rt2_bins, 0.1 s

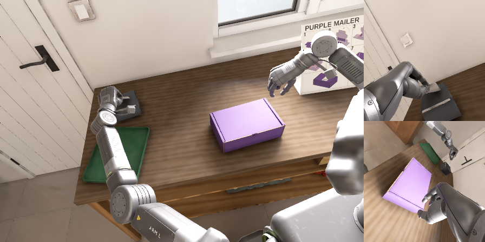R 534 -207 148, 13 -3 -99, 21 98 -1, 11, tips 15 28 125, 15 65 126, 6 44 74, -10 40 66, -22 39 60. L 812 374 157, 64 -25 -72, -74 3 -67, 0, tips 14 -39 124, 17 -48 125, 6 -43 66, -9 -40 58, -21 -39 53. Base. Camera 37 274 770, 65 -12 -75, -33 -93 -14

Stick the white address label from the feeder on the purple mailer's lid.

0 128 128 128 128 128 128 224 128 128 128 128 128 128 128 128 128 128 128 128 128 128 128 125 123 130 128 128 128 255 128 128 128 128 128 128 128 128 127 128 127 127 128 128 128 128 128 128
